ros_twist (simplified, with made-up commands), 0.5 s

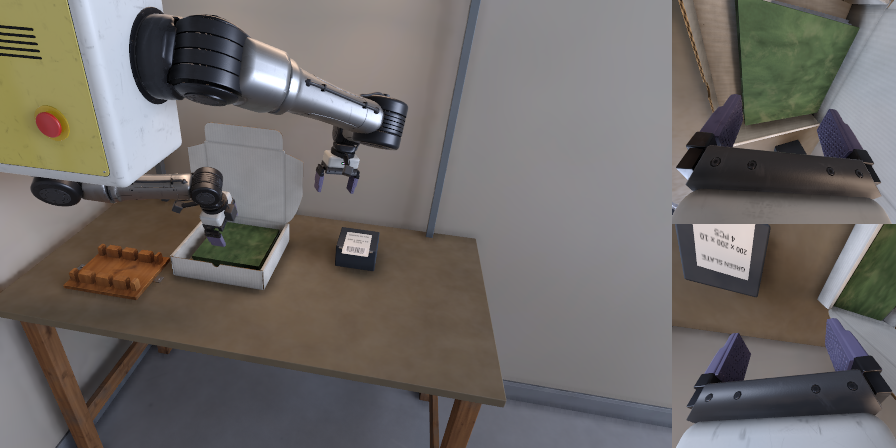R 561 -351 213, -8 15 -99, -47 86 17, 94. L 381 -74 141, 41 -1 -91, 91 -2 41, 94. Base. Camera -574 -512 792, 84 11 -53, 16 -99 5

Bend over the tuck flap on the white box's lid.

right_twist: {linear: {x: 0.000, y: 0.000, z: 0.000}, angular: {x: 0.00, y: 0.00, z: 0.00}}
right_gripper: {position: 0.094}
left_twist: {linear: {x: 0.021, y: -0.001, z: 0.044}, angular: {x: 0.00, y: -0.08, z: 0.00}}
left_gripper: {position: 0.074}
cmd_vel: {linear: {x: 0.000, y: 0.000}, angular: {z: 0.000}}
